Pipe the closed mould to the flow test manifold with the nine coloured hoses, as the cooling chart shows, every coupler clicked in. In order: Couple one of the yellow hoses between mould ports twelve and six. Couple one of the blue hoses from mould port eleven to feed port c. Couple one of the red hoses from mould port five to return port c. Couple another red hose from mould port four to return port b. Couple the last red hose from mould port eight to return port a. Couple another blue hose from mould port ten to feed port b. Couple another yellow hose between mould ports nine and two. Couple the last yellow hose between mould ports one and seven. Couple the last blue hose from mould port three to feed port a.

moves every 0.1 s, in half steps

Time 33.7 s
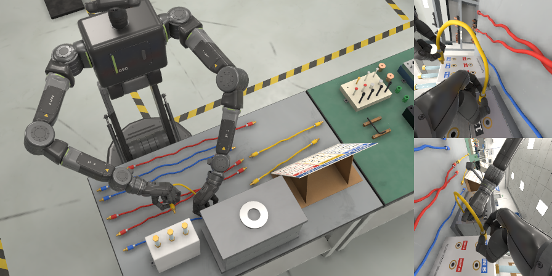C561 R464897399546569444588474540004t518533606i518559608m506545563r490543556l478541551e354838439 L496922400527572436592500539004t518467607i519441607m506455563r490457556l478458551e518841500

hold
L502496500t501484491i503514491
L500498502t500494498i501505498
L501498504t500501500i501500500
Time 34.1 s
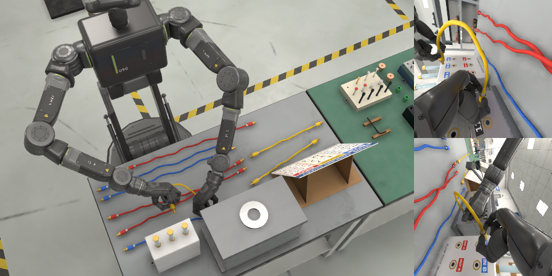C561 R464897399546569444588474540004t518533606i518559608m506545563r490543556l478541551e354838439 L496922400527572436592500539005t518468607i519441607m506455563r490457556l478458551e518841501

Lt500502500i500499500
L499498504t500503500i500498500
L498498509500498500500i500498500
L493502516498496498500i500498500
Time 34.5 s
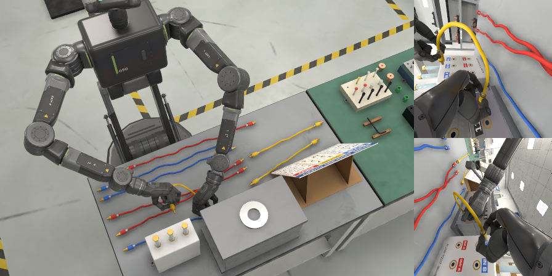C561 R464897399546569444588474540004t518533606i518559608m506545563r490543556l478541551e354838439 L496922401528572436592500540009t518471607i519439607m506455563r490457556l478458551e519841501

L490502522496496499500m500501503r500501502l500501501
L493502520t499499500i499498501m500501506r500500504l501502505
L498498511498498498500m500500507r500502506l500501503
Lm500500506r500501503l501503504
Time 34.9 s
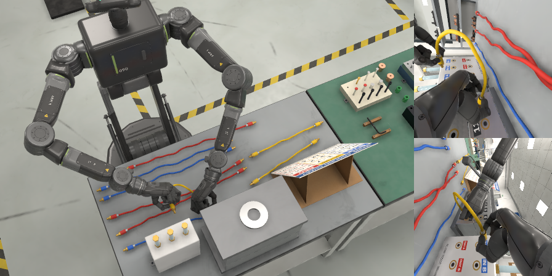C561 R464897399546569444588474540004t518533606i518559608m506545563r490543556l478541551e354838439 L494922403530570435591500542009t517470607i518437608m506456569r490458561l478460555e523843504

L498498500500500500500m500500505r500500502l501502503
Lt500500499m500501504r500500502
Lm500501503l500500502
Lr500500502
Lr500500502l500500501
Ll500500501
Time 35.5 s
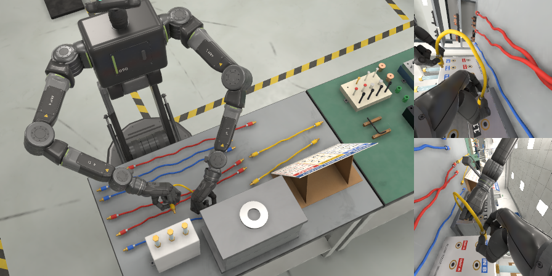C561 R464897399546569444588474540004t518533606i518559608m506545563r490543556l478541551e354838439 L494923403529571436591500541008t517470606i518437608m506457574r490459564l479462558e522843504

L501496504
Lr500501501l500499501
hold
hold
Lt500498500i500503500
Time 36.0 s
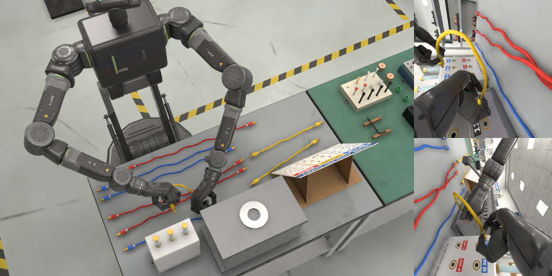C561 R464897399546569444588474540004t518533606i518559608m506545563r490543556l478541551e354838439 L494922403529571436591500541008t517470606i518437608m506457574r490460566l479461560e523843504

Lt500495500i500505500
hold
L500498502i501505500
L502498498i501505500
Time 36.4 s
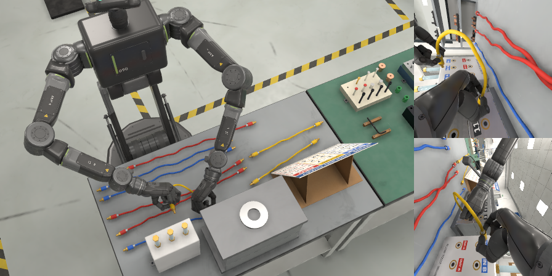C561 R464897399546569444588474540004t518533606i518559608m506545563r490543556l478541551e354838439 L495922403529571436591500541000t517465606i518442608m506457574r490460566l479461560e523843504

L503496495t500499500i501505500
L506496489t500498500i500505499
L509494484t500497500i500505499
L512492479t500501501i500501500
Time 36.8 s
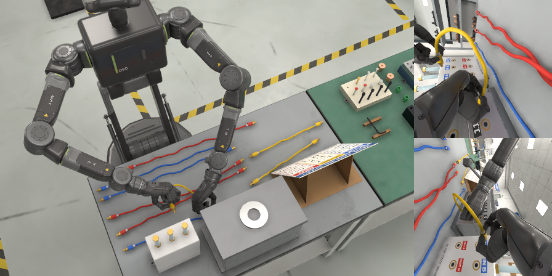C561 R464897400546569443588474540004t518533606i518559608m506545563r490543556l478541551e354838439 L495922402529571436591500541000t518464605i519446608m507457574r490460566l479461560e521843503

L518490474t500498499i501504498m500500499l500500499
L520496474t500494497i502507496m500500497r500500497l500500497
L518500478t500490496i502509495l501500497
L515498483m500500497r500500497
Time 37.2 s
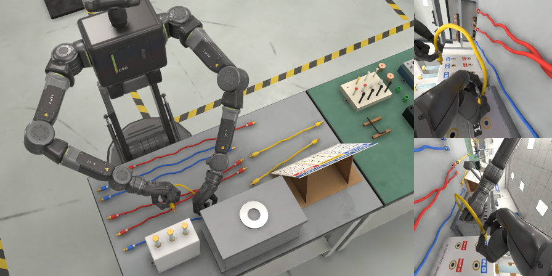C561 R464897400546569443588474540004t518533606i518559608m506545563r490543556l478541551e354838439 L496922401529571436591500541000t520464603i522447606m507457571r490460563l479461557e519843501

L511494484m500500497r500500497l501499498
L505494493m500500497l501499498
L500496502t499492498i497508497m500500497r500500497l500500498
Rt500513494i503486490 L498496509m500500497r500500497l500500498
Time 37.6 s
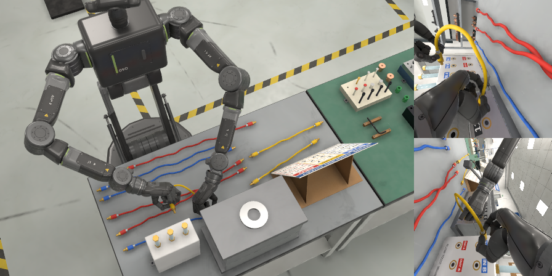C561 R464897399546569444588474540004t518533606i518559608m506545563r490543556l478541551e354838439 L495922401529571436591500541000t519464604i520446607m507457568r490460560l479460555e520843502

L494496513m500500497l500500498
L496496511t500491497i502509495m500500497r500499497l500499498
L496496509t500492497i502508496l500499498
Lt500493497m500499498
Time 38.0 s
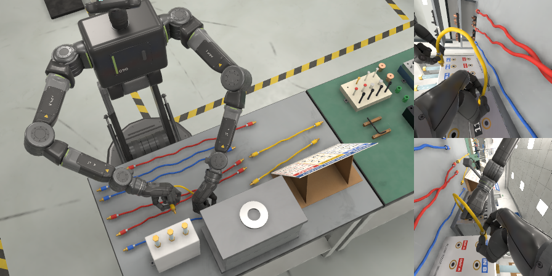C561 R464897399546569444588474540004t517533607i519559608m506545563r490543556l478541551e354838439 L495922402530570435591500542000t519464606i520446608m507457564r491459557l479459552e522843503

Lt500492496i501509495r499499499l500499499
Lt500490495i500510493l500499499
Lt500492496i500508495
L498498502t500498498i501500497m500500502r500501502l500500502
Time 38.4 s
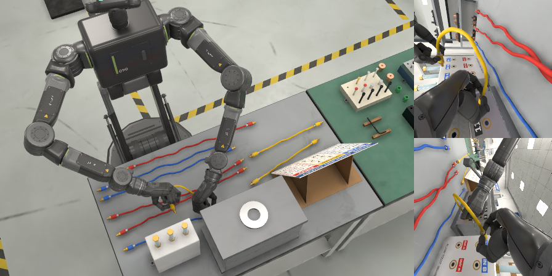C561 R464897399546569444588474540004t517533607i519559608m506545563r490543556l478541551e354838439 L495922402530571436591500542000t518464606i519446608m507456563r490458556l478458551e522843503

Lt499505500i498491499m500501509r500501507l501502506
L499496504t499508502i499488499m500501507r500501506l501503507
L494486513t499509502i498489500m500500506
L494470521498498502500t499505500i499494500r500500502l500501503
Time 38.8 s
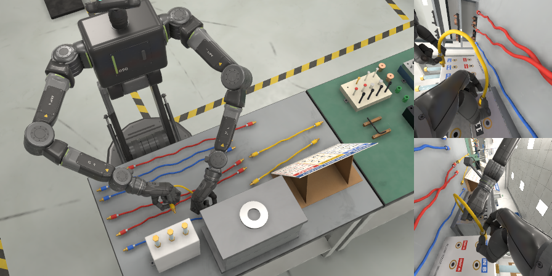C561 R464897399546569444588474540004t517533607i519559608m506545563r490543556l478541551e354838439 L494921403529571436591500542012t517472607i517434607m507457571r490459563l479461558e522842504

L496452533497500507500i500499500m500500504r500500502
L510438541496500509500t500500499r500500502
R514498508 L529428545494500513500r500500502
R534502518497500505500 L548426548493500516500
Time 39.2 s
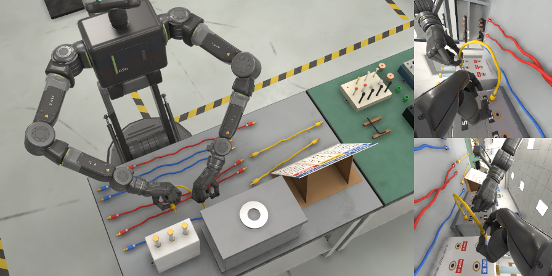C561 R465897399546569444588474540004t517533607i519559608m506545563r490543556l478541551e354838439 L496910410526570434591506542012t517473606i518434607m507457574r490460565l478461559e531836512

R558506528494500509500 L559428546493500518500
R576506535491500516500 L563432543493500516500
R582508538492500520500 L560438538494500513500
R580508538492500522500 L553446533496500513500
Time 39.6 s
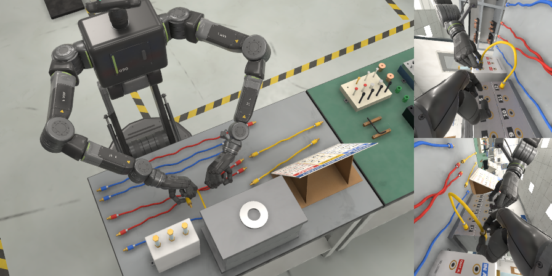C561 R480900406538570440590487542004t517533607i519559608m506545563r490543556l478541551e371831438 L509896419518569430589519541012t517472606i518434607m507457575r490460566l479461559e540830526

R571510530492500520500 L544454530496500511500
R561512521491500516500 L537460526496500509500
R547514510492502512500 L530466521497500507500
R528518497496502509500 L521474514
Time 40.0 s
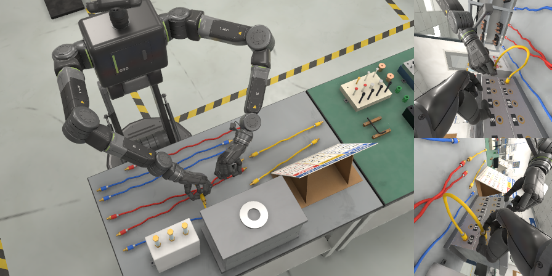C561 R492903410530570436591499541004t517533607i519559608m506545563r490543556l478541551e391823443 L517888423513568428588526541012t517472606i518434607m507457575r490460566l479461559e543825534

R512514490 L512484510
L505494505500500500500
R498500500 L500496502
hold
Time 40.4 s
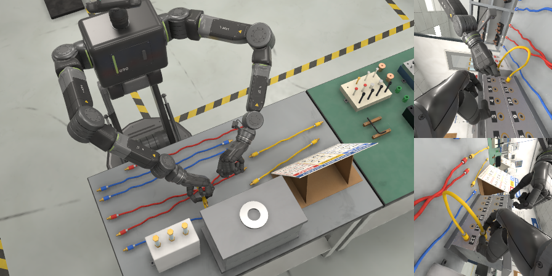C561 R493905408529571436591500541004t517533607i519559608m506545563r490543556l478541551e395824444 L518887424513568428588526541012t517472606i518434607m507457575r490460566l479461559e544824536

hold
hold
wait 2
R496498499 L494498499
hold
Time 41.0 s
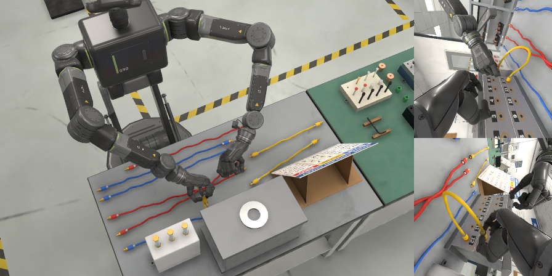C561 R493905408529571436591500541004t517533607i519559608m506545563r490543556l478541551e395824444 L518887424513568428588526541012t517472606i518434607m507457575r490460566l479461559e544824536

hold
hold
R501496494500498500500
R505496485
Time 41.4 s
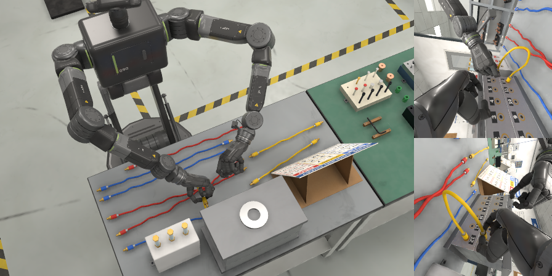C561 R493904407530571436591500542004t517533607i519559608m506545563r490543556l478541551e395824444 L518887424513568428588526541012t517472606i518434607m507457575r490460566l479461559e544824535

R508496478502498500500
R508498480 L498496500
R505498485
R504498489
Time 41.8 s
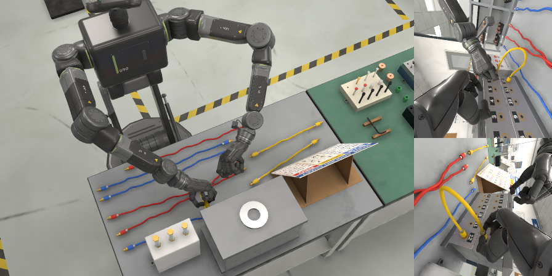C561 R495905403530571437591499542004t517533607i519559608m506545563r490543556l478541551e398826445 L518887424513568428588526541012t517472606i518434607m507457575r490460566l479461559e544824535

R502496491
R502496491
hold
R498498498
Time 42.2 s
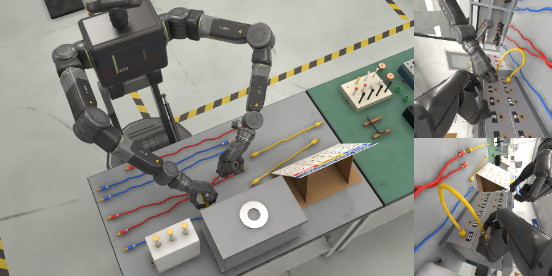C561 R496904402530571437591499542004t517533607i519559608m506545563r490543556l478541551e399827445 L518887424513568428588526541012t517472606i518434607m507457575r490460566l479461559e544824535

hold
hold
R499498496t503515492i503484489
R501498494t503519489i504481486
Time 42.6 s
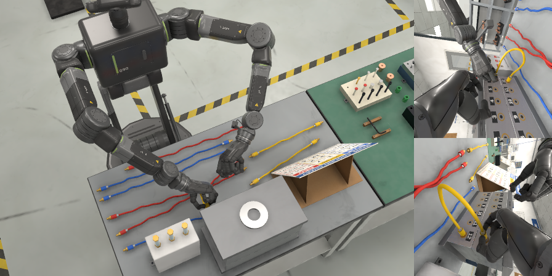C561 R496904402530571437590499543004t517533607i519559608m506545563r490543556l478541551e399827445 L518887424513568428588526541012t517472606i518434607m507457575r490460566l479461559e544824535

R502498489t503520489
R501498486t503521488i504480485
hold
R500498488
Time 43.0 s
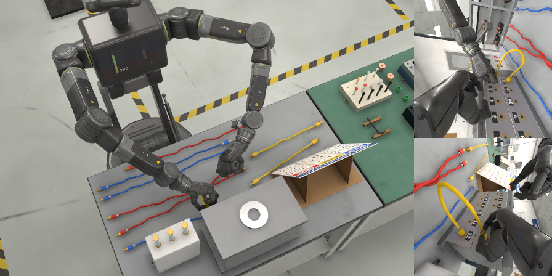C561 R497904401530572437590499543004t518533607i519559607m506545563r490543556l478541551e400828446 L518887424513568428588526541012t517472606i518434607m507457575r490460566l479461559e544824535

R499498492
hold
hold
R495496497t500511495i502489494
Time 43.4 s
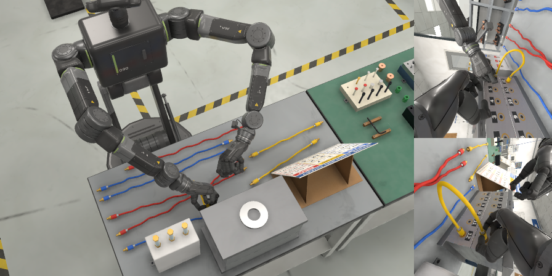C561 R497904401530571437590499543004t519533607i519559607m506545563r490543556l478541551e400828446 L518887424513568428588526541012t517472606i518434607m507457575r490460566l479461559e543824535

R494498499t500501500i500499500
R494498501t500499500i500501500
Rt500498500i499502500
R494496503t501497501i500502500
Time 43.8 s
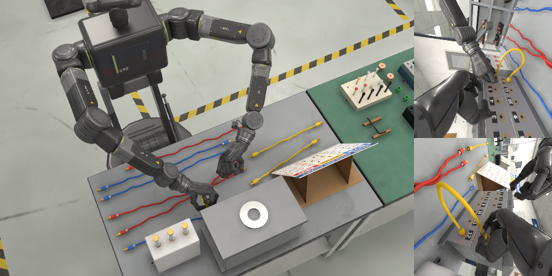C561 R496904400530571437591499542006t519531607i518561607m506545563r490543556l478541551e400828445 L518887424513568428588526541012t517472606i518434607m507457575r490460566l479461559e544824535

R495498507t500498500
R493500516498500500500i500501500
R490502520t499500499i499502500m500499504r500499504l500499502
R489500516m500499505
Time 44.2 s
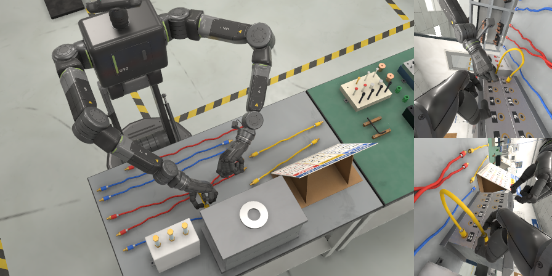C561 R495905403530571436591500542008t518530607i518562608m506544564r490542558l478541552e398827445 L518887424513568428588526541012t517472606i518434607m507457575r490460566l479461559e544824535

Rm500499507r500499503l501498505
Rm500500506r500500502l500499503
Rm500500506r500500502l500500503
R498498502l500500503
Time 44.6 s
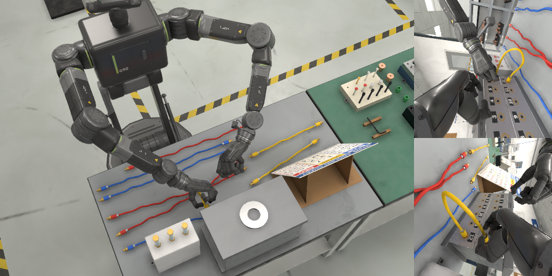C561 R495905403530571436591500542008t518530606i518563608m507543572r490542561l478540556e398827445 L518887424513568428588526541012t517472606i518434607m507457575r490460566l479461559e544824535

Rt500505500i501495500m500500503r500499506l501499504
R498498502500502498500l501499503
Rr500499504
Ri500495500
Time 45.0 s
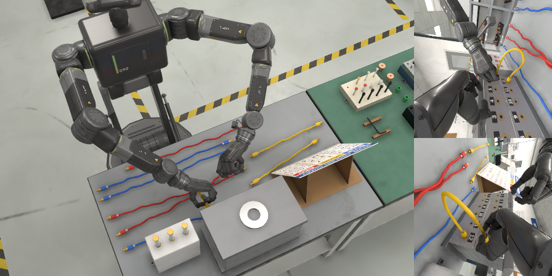C561 R495905404530571436591499542002t518534606i519559608m507543574r490540566l479539560e398827445 L518887424513568428588526541012t517472606i518434607m507457575r490460566l479461559e544824535

R500496498t499502500i500495500
R501496496i500495500
R502496491t500503500i501495500
R503494485i501495500
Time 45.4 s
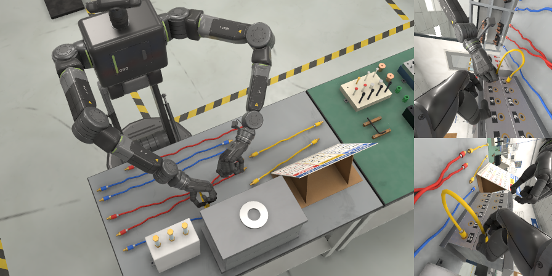C561 R496905403530571436591499542000t519536606i519554608m507543574r490540566l479539560e398827445 L518887424513568428588526541012t517472606i518434607m507457575r490460566l479461559e544824535

R506494477t499499500i500498500
R507492470t499503498i500496498m500500499r500500499l500500499
R504494467498502500500t499508497i501493496m500500497r500500497l500500498
R502498467t500511496i502491495l501500497
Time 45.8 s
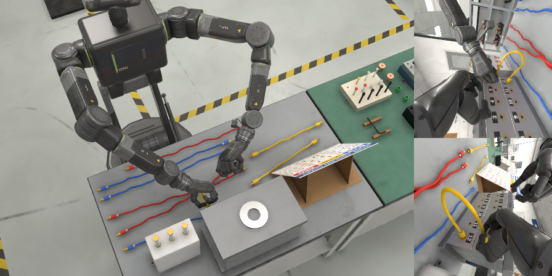C561 R497904402530571436591500542000t519535605i519553607m507543572r490540564l479539558e400828446 L518887425513568428588526541012t517472606i518434607m507457575r490460566l479461559e543824535

R502498467m500500497r500500497
R503496475m500500497r500500497l501501497
R501492482m500500497r500500497
R496492491t499510497m500500497r500500497l500500498
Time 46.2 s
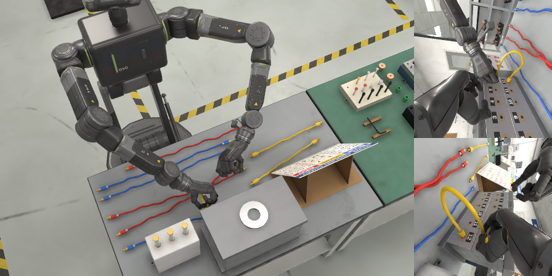C561 R497905402530571436591500543000t519535605i519553606m507544569r490540561l479540555e401829446 L517887425513568428588526541012t517472606i518434607m507457575r490460566l479461559e543824535

R492494500m500500497r500500497l500500498
R491494506m500500497l500500498
R492496510m500500497r500501497l500501498
Rt500510495m500500497l500501498
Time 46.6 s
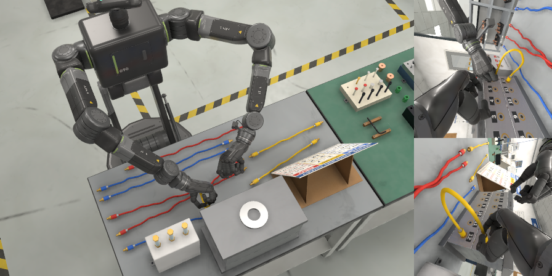C561 R496905402530571436591500541000t519536606i519553608m507544565r490541558l479540553e399827445 L518887424513569428588526541012t517472606i518434607m507457575r490460566l479461559e544824535

Rt499507497i501493496
R495496505i501494497m500501498r499501499l500501499
Ri502493496l500501499
Rt500508496i502492496
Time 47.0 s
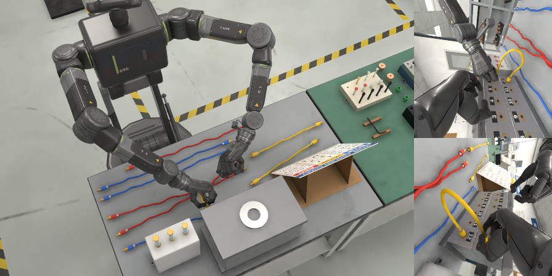C561 R496905402529571436591500541000t519536607i519554608m507544563r490542557l478541551e399827445 L518887424513568428588526541012t517472606i518434607m507457575r490460566l479461559e544824535

R498498502t500504497i501497497m500500502r500500502l500500501
R498498500t499497501i498505499m500499507r500499504l501499503
Rt499493501i498512499m499500508r500499508l501498507
R495492505t499491502i497512500m499501507l500499504 L498500502
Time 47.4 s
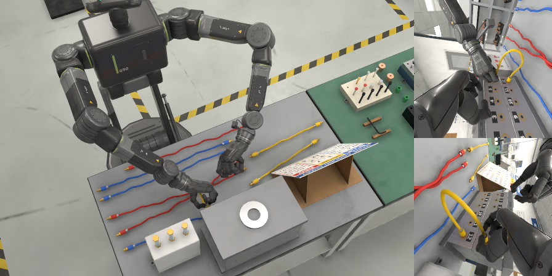C561 R496905402530571436591500542006t518532607i519561607m506544570r490541562l479540556e399827445 L518887424513568428588526541012t517472606i518434607m507457575r490460566l479461559e544824535

R490474514m500500506 L505506503
R484458521501502496500t500498499i499503500r500500502l500500502 L511514504500498500500
R469454520504510489500t500500498m500500501r500500502 L515520505502492498500
R456464512507518482500m500500501 L516524507503484495500
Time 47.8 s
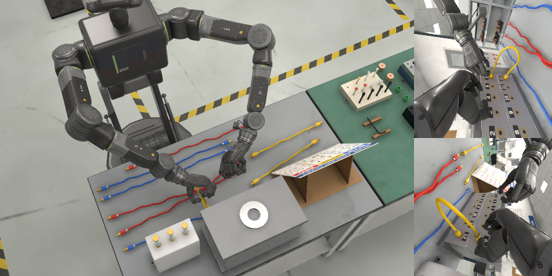C561 R492898406530570436593495538012t518528606i517566608m506544574r490541566l478539558e394821444 L521891425516569429586525544012t517472606i518434607m507457575r490460566l479461559e544826536

R445480500508526478500l501500501e426516475 L514524508505480495500
R443498488508530476500l501500501 L516524507506480497500
R444510482505532475500 L517522505503480495500
R443516480504532477500 L518526507503480495500
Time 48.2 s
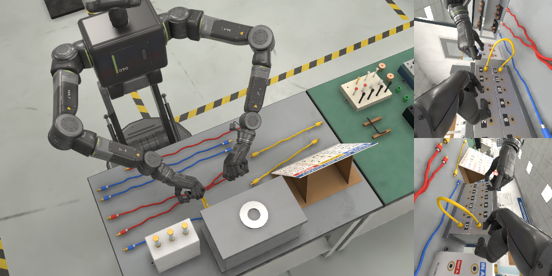C561 R481898403528569433596478517012t518528606i517566608m506544575r490541566l479539559e378828439 L525896426528570435580521556012t517472606i518434607m507457575r490460566l479461559e545830538

R443518480502532477500 L518524507505480495500
R441520478500534480500 L518524507505480495500
R439522477501536482500e457556500 L517522505505480495500
R438522475499538484500e466546502 L515524505503478495500
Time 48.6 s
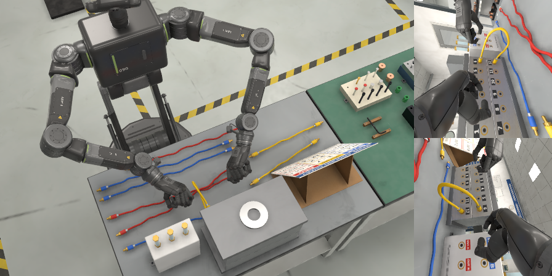C561 R469902398520566428594465494012t518528606i517566608m506544575r490541566l479539559e367841438 L529901427539572442572516568012t517472606i518434607m507457575r490460566l479461559e546835539

R436522475497538486500e472540503 L517524505503478495500
R436524475498538490500e483538505 L518526507505480495500
R434524474499540494500e489528504 L517524505506480497500
R434524474500540498500 L515524505503480495500
